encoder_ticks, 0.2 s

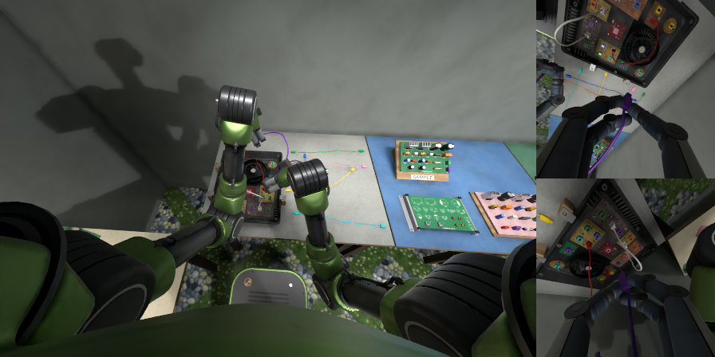R joints -32 4 141 -15 -107 -106, 421 25 249, 16 59 -79, -80 55 25, 0, tips 0 -11 147, 12 10 144, -12 -2 138. L joints -19 28 127 -18 -110 -146, 551 64 327, 17 -25 -95, 92 39 7, 0, tips 0 10 146, 12 -10 144, -12 2 138. Torso joints 611. Base. Camera 101 4 802, 52 3 -85, 6 -100 0
1687,2094,3658,1877,833,840,0,0,-11,147,12,10,144,-12,-2,138,1827,2368,3497,1839,792,391,0,0,10,146,12,-10,144,-12,2,138,611,0,0,2048

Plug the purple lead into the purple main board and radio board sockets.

1589,2085,3581,1848,933,923,0,0,10,138,12,-15,130,-12,-6,136,1943,2317,3541,1971,784,462,0,0,-9,136,12,13,132,-12,5,136,611,0,0,2048
